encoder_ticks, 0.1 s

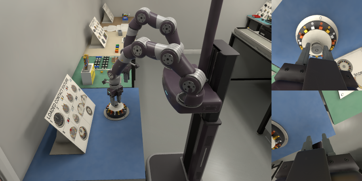R joints 20 22 38 101 0 19 -1, 376 -303 121, -1 0 -100, -32 -95 0, 33. L joints -33 47 28 69 0 35 166, 452 -69 85, 1 0 -100, 74 67 0, 40. Torso joints 831. Base. Camera 374 963 877, -4 -83 -56, -100 5 0
2273,2297,2483,3196,2049,2267,2037,33,1668,2586,2370,2829,2045,2451,3934,40,831,0,0,2048

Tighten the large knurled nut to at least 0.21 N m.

2273,2297,2483,3197,2050,2267,2036,33,1668,2585,2370,2829,2046,2450,3935,0,831,0,0,2048
